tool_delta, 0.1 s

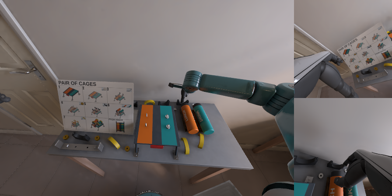R 228 424 450, 0 100 0, 49 0 87, 21, tips 15 22 125, 15 72 126, 6 43 74. L -370 178 132, 0 100 0, 26 0 -96, 96, tips 15 12 123, 21 -106 124, 4 -106 125. Base. Head -15 43. Camera 1329, 0 68 73, 100 0 0

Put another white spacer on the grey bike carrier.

R472539517500500518499t500500500i500499500m500500500 L500500500 B500500500
